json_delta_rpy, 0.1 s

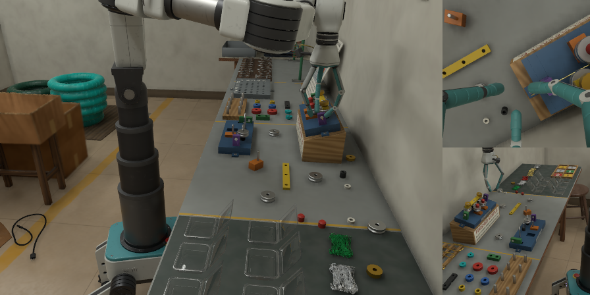R 566 -177 174, 0 0 -100, 97 23 0, 38, tips 0 -25 199, 22 12 200, -22 13 199. Base. Camera 102 -1157 544, 15 89 -42, 99 -16 0

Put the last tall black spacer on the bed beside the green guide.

{"arm": {"position": {"x": 6.4, "y": -13.9, "z": -0.6}, "rotation": {"roll": 0.1, "pitch": 0.1, "yaw": -1.0}}}
